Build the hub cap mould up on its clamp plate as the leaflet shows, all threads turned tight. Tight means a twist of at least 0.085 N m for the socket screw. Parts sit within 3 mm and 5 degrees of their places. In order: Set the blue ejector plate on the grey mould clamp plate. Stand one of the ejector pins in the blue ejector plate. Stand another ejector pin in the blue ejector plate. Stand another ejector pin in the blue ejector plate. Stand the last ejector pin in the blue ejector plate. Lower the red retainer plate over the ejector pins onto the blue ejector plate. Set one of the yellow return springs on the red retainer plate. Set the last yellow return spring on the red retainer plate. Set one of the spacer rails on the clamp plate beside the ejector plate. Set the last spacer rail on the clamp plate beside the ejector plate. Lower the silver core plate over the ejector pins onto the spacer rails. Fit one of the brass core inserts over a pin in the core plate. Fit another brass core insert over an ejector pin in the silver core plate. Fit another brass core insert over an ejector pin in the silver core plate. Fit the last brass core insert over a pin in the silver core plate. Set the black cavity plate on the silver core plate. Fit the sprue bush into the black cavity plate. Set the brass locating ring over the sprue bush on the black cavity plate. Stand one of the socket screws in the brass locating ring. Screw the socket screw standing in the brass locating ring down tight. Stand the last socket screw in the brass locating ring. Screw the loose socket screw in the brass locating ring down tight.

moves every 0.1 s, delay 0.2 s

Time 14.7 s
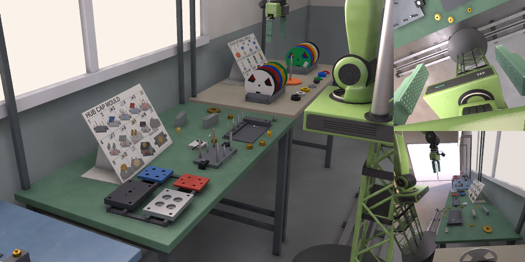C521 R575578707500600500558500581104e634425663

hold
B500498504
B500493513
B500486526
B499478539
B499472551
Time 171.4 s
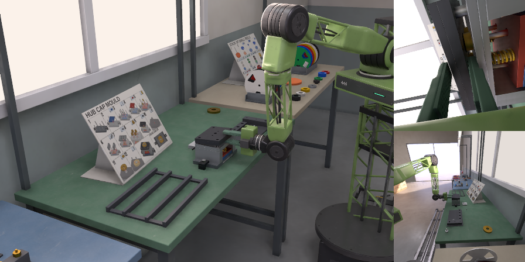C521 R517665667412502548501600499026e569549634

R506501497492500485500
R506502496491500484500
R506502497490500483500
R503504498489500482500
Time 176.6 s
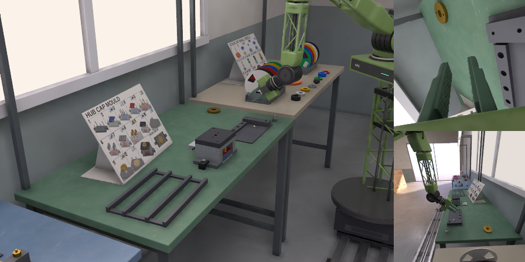C521 R557659766435560546549580465025e614506746

hold
hold
R504502501495491494515
R510504503489483487500
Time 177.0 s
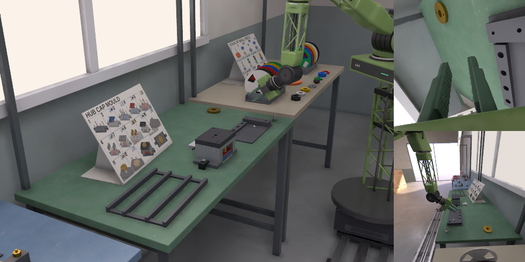C521 R557659766435560546549580465025e614506746

R514503505487481484500
R514505503489481484500
R514506503490481484500
R515506505492482484500
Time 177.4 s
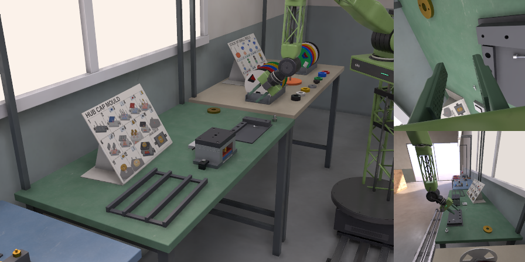C521 R561660767438574526566567467040e614498757

R515506505494482484500
R514506504496482484500
R515506507498484482500
R519508510501486478500
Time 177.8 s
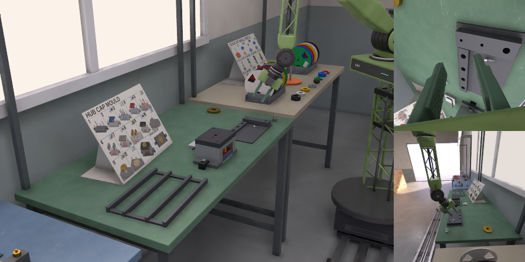C521 R567662768453588502587547481040e612492773

R521510512504487474500
R522512513504488472500
R522512513504490471500
R519510510500490476500
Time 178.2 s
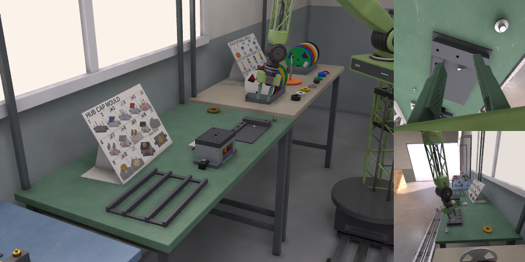C521 R574666772483598496598517502040e610491782

R515509506494490483500
R512509505491491486500
R511509504490491487500
R511510502487492488500
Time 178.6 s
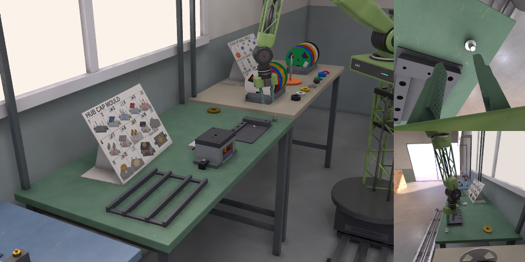C521 R583670777517598495597484517040e603497787

R510511501483493490500
R509511501480493490500
R508511499478494492500
R506512497475496495500
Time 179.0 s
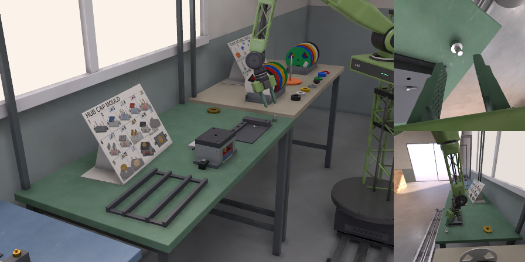C521 R587675778535591480590473533040e596505796

R505512497473497497500
R503512496472499499500
R501512494470501502500
R499509496475502504500
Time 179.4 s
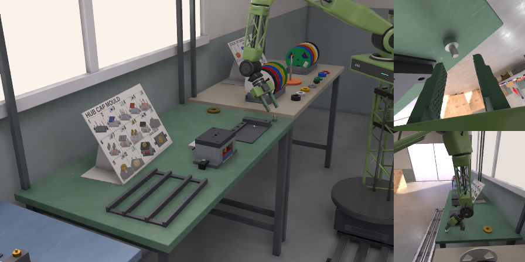C521 R590680777545576453585480549040e587519809

R499505499487502503500
hold
hold
hold
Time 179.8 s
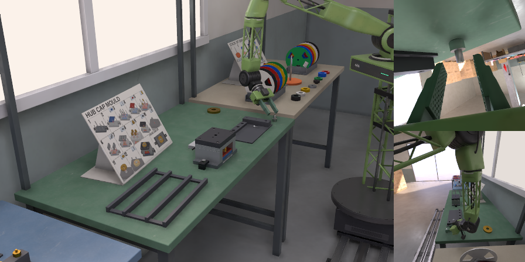C521 R590683775542558430586500551040e580532820

R500500500
hold
R501500499500499499500
hold
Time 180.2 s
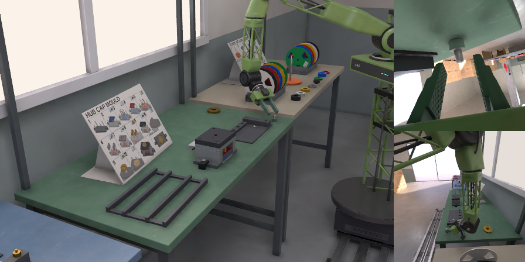C521 R590683775541558430586500551040e580532820

R500500499500500500500
R500500500
hold
R500501500500500500493
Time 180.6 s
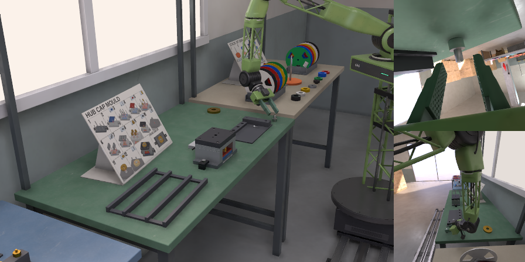C521 R590683775542557430586500551040e580532819

R502506498
R504512495
R504514494
R504513494
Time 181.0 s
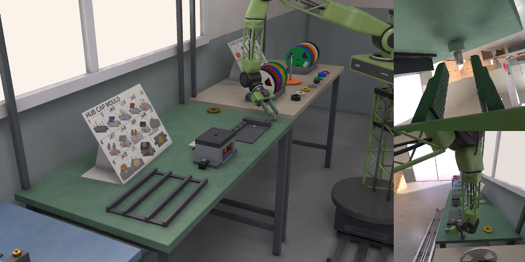C521 R591685774542558430586500551033e580533819

R504511495
R503508496
R501504498
R500501499
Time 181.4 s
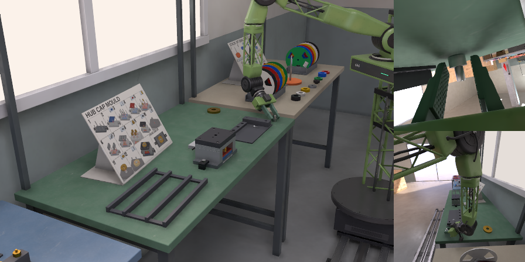C521 R593690772542557430586500551033e578539817

R500500500500500500478
hold
hold
hold
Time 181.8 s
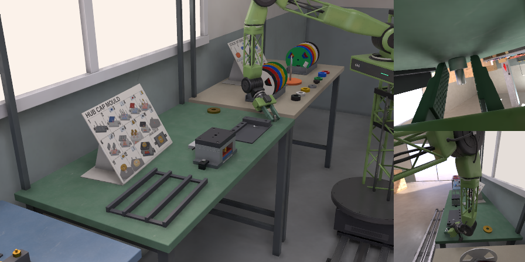C521 R593691771542557430586500551030e577539816

hold
hold
R494486498504496500500
R486473497509492499500
R474472493515488501500
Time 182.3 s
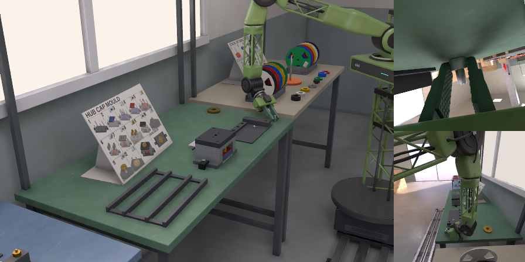C521 R593691771542557430586500551023e577539816

R461481490520485502500
R452488487524485504500
R448493487526488507500
R446496488527491511500
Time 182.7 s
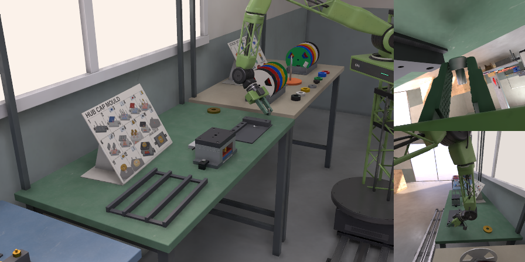C521 R582681769551570451576489563023e584526804

R445499488527492513500
R443500487526494515500
R441502486526497518500
R441503486524499521500
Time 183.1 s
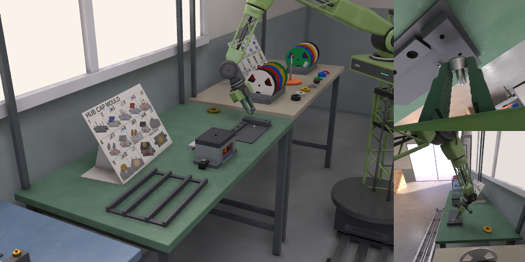C521 R559678764545588489569472567023e588523784

R441504485522499522500
R441507485520500524500
R440509484518501526500
R441511483515501527500
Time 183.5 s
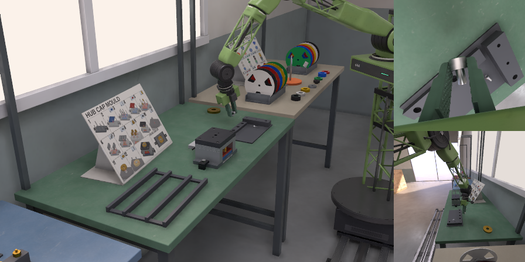C521 R537679758523595520575470559023e590529768

R444516484512501526500
R456522487509500523500
R469525491506500519500
R484517496503499511500
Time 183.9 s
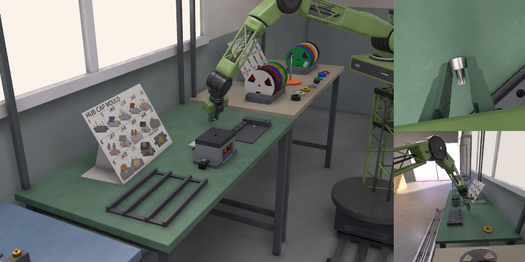C521 R509684751486589544585488551023e590543755

R495507499
hold
hold
hold
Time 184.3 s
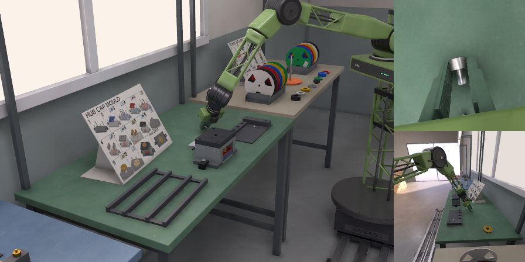C521 R500690748470582549586500551023e589552750

hold
R500500501
hold
hold
hold
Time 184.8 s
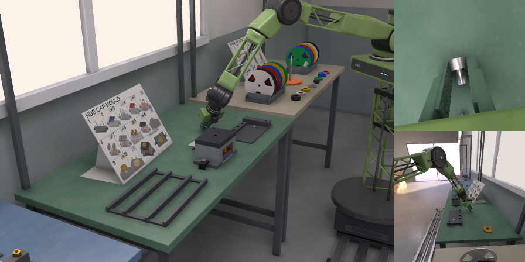C521 R501690749471582549586500551023e589552750

R500502500
R500504500
R500505500
R500504500
R500502500
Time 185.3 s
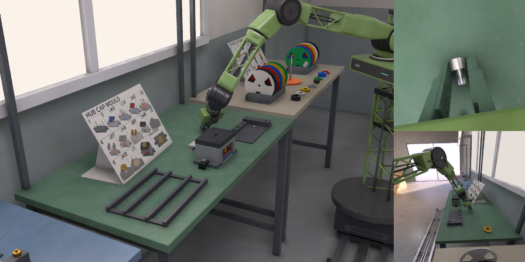C521 R501691749471582549586500551023e589553750

hold
hold
R500500500501500500510
R500500500501500500508
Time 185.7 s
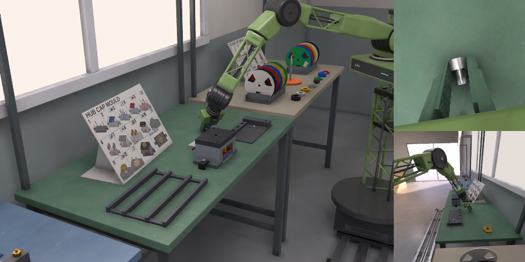C521 R501692749471582549586500551023e589554750

hold
hold
R500499500
R500491500
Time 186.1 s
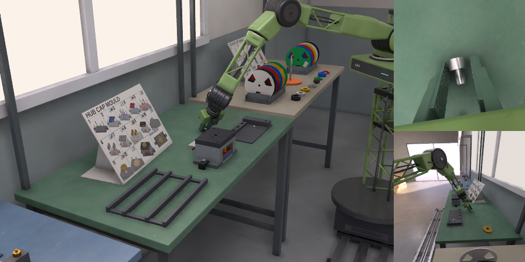C521 R501692749471582550586500551031e589554750

R501483501499501499509
R502483502497505493500
R503487503494510487500
R503492503490511483500
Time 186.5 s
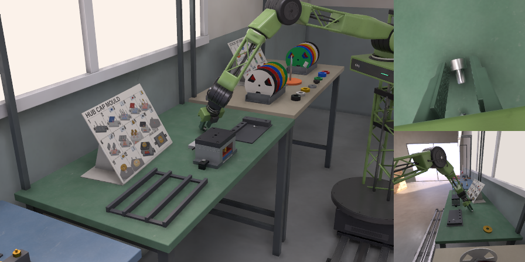C521 R501689749471582549586500551031e589551750

R503495503486510481500
R502498503483509480500
R502500502479507480500
R502500501475506480500
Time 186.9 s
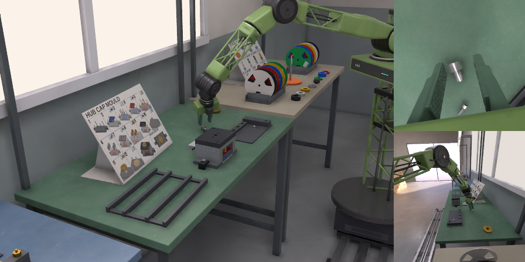C521 R502684750498592540591485539040e586552758

R500499501472504482500
R499500500469503484500
R499499499468502486500
R498499499467501488500
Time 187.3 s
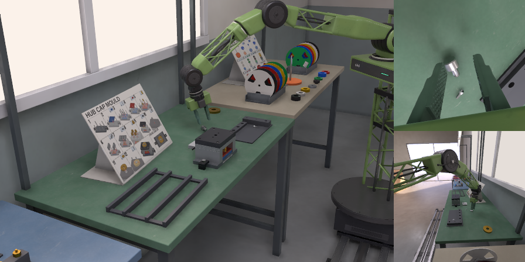C521 R503684750527596506588473539040e578559774

R498500498466501491500
R497499498465501494500
R498500498465502496500
R498501497466502497500
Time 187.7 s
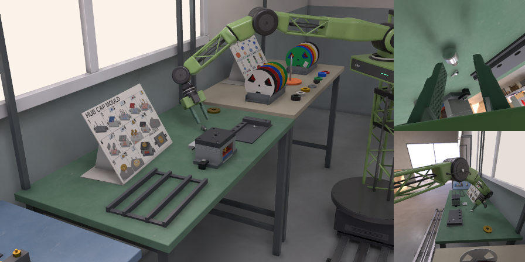C521 R502683749542582462584480550040e572571791

R499501498477502499500
hold
hold
hold
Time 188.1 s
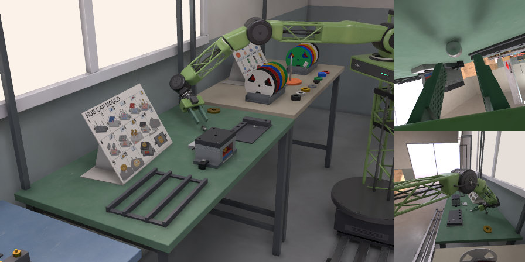C521 R501684749544556430585499553040e569583803

hold
hold
R501506496500500499496
R502513493500501499491
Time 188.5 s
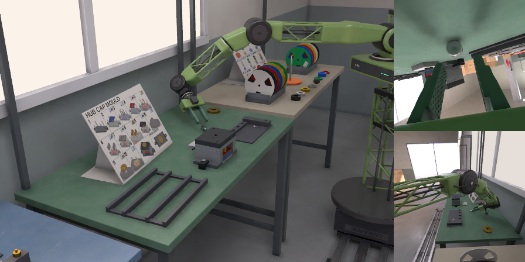C521 R501683748544555429585500552040e569584803

R503516491
R504513492
R503510494
R502507495
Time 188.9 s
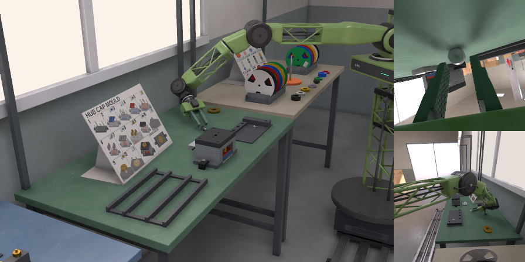C521 R502687746544555428586499552031e569587802

hold
R501501499
R501500500499500500480
R500500500
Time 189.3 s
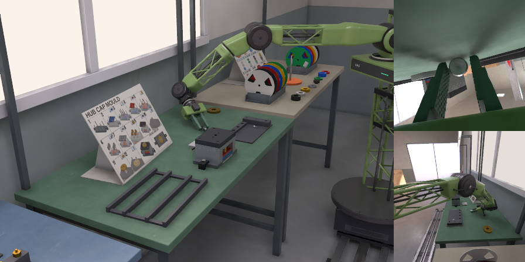C521 R503691744543555428586499552031e569589800

R500500500500500500500
R500500500
hold
hold
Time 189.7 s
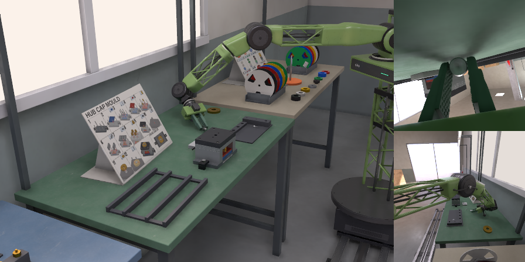C521 R503691744543554428586500552023e569589801

R500485499505499501500
R501470496511497503500
R504462488519494506500
R506466479526492508500
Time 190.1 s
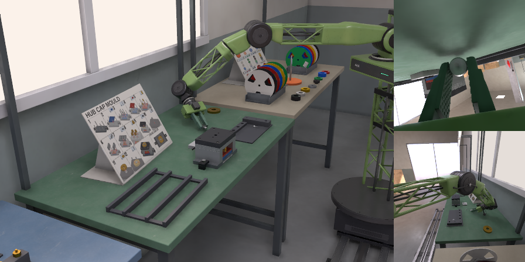C521 R503687744544558431585498552023e569586800

R507469470529491510500
R507473464529490513500
R505479461527490515500
R505481459525491517500
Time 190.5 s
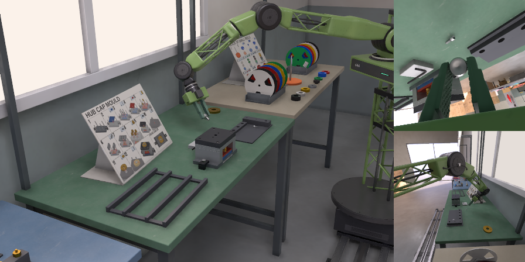C521 R506672733541583462580488559023e575563784

R505483457523491519500
R505485455521490520500
R503487453519489520500
R503488452517489521500
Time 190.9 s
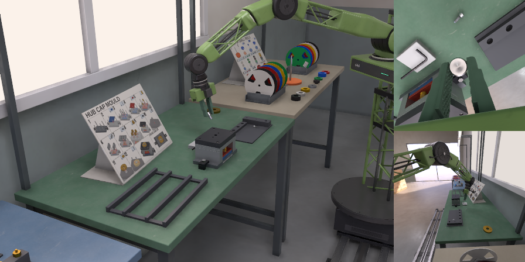C521 R508665716520598499574486565023e587548759

R503489450514489522500
R503491449512488521500
R503494448510486521500
R503497447508486520500
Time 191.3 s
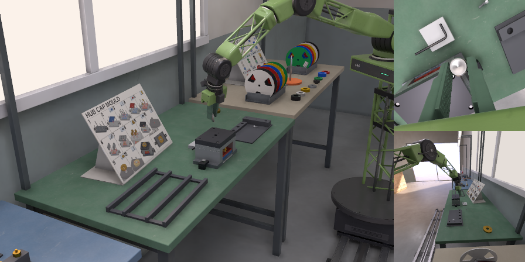C521 R509659695487597523567491574023e600541737

R504503453506487517500
R502510464504489514500
R501509480502493508500
hold
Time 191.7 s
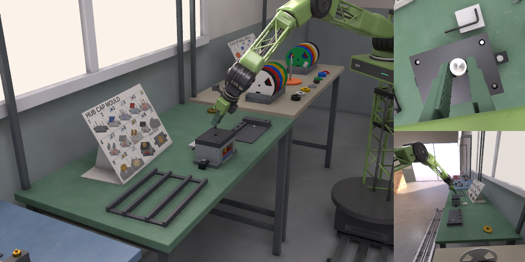C521 R510659674458586528552498585023e612542719

R500501500
hold
hold
hold
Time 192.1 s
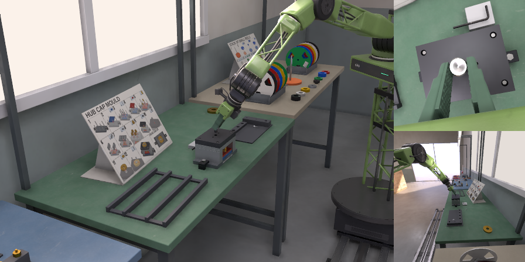C521 R511661671453584526549500587023e614543716

R500501500
R500503500
R500505500
R500506500
R500506500
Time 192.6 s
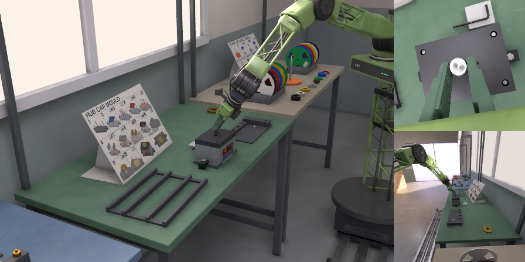C521 R511662671453584527549500587023e614544716

R500505500
R500505500
R500505500
R500506500
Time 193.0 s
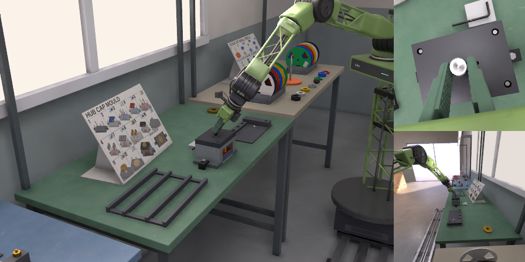C521 R511664671453584527549500587023e614545715

R500506500
R500505500
R500503500
hold
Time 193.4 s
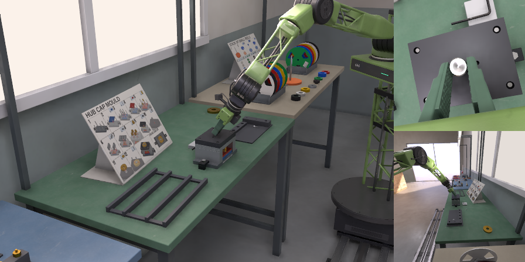C521 R510667671453584527549500587023e613547715

hold
hold
R500500500500500500510
R500500500500500500508
hold
